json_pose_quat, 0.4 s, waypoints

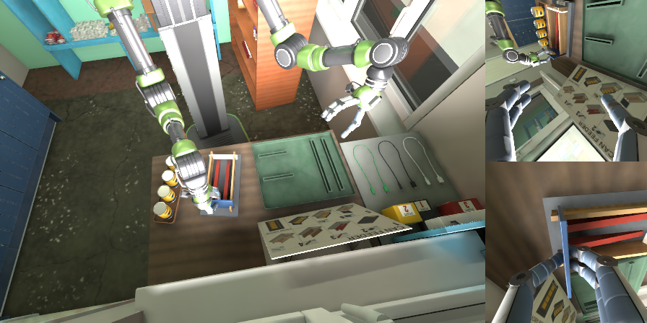R 692 -152 928, -1 22 -97, -91 39 10, 1, tips 0 -10 145, 12 8 147, -12 8 147. L 674 312 1140, 19 -80 -56, 34 59 -73, 109, tips 0 64 146, 12 -62 147, -12 -62 147. Base. Camera 956 -114 1734, -42 14 -90, 38 92 -4
{"right": {"position": [0.692, -0.152, 0.928], "rotation": [0.057, -0.542, 0.833, 0.096], "gripper": 0.001, "thumb": [0.000, -0.010, 0.145], "index": [0.012, 0.008, 0.147], "middle": [-0.012, 0.008, 0.147]}, "left": {"position": [0.674, 0.312, 1.140], "rotation": [0.164, 0.111, 0.877, -0.437], "gripper": 0.109, "thumb": [0.000, 0.064, 0.146], "index": [0.012, -0.062, 0.147], "middle": [-0.012, -0.062, 0.147]}, "base": [0.000, 0.000, 0.000]}

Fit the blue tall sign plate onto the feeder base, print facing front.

{"right": {"position": [0.692, -0.152, 0.927], "gripper": 0.008, "thumb": [0.000, -0.014, 0.145], "index": [0.012, 0.012, 0.147], "middle": [-0.012, 0.011, 0.147]}, "left": {"index": [0.012, -0.063, 0.147]}}
